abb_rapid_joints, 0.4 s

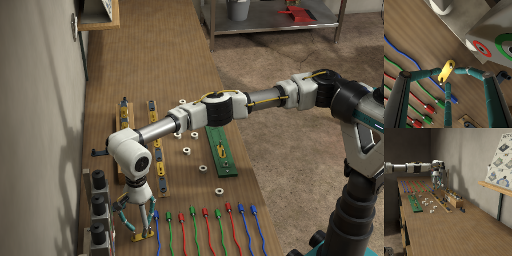R joints 93 26 -74 32 -104 96 -70, 764 -285 32, 0 1 -100, -27 -96 -1, 38, tips 0 -25 200, 22 13 200, -22 13 200. Torso joints 276. Base. Camera 1253 581 1185, -49 -62 -61, -78 62 0
MoveAbsJ [93.4,26.3,-73.9,31.8,-104.0,95.8,-69.9], vmax, fine, tool0;
g_MoveTo 38.1;
Set_thumb [0.0,-25.5,199.9];
Set_index [22.1,12.9,199.5];
Set_middle [-21.8,12.7,199.6];
Set_torso [276.0];
Set_base [0.0,0.0,0.0];

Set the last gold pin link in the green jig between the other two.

MoveAbsJ [92.3,26.5,-73.9,32.1,-103.9,94.7,-69.8], vmax, fine, tool0;
g_MoveTo 38.2;
Set_thumb [0.0,-25.4,200.0];
Set_index [22.0,13.0,199.6];
Set_middle [-22.1,13.0,199.7];
Set_base [-0.1,0.1,0.0];
